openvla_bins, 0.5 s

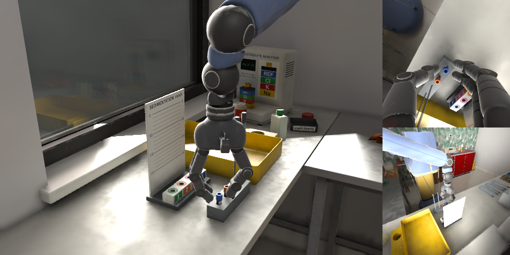R 64 143 826, 2 94 35, -100 2 0, 28, tips 0 -26 176, 15 25 178, -15 25 178. Camera 500, -1 -94 -35

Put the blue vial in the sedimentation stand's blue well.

128 135 130 128 128 128 38 128 133 129 128 128 128 128 124 129
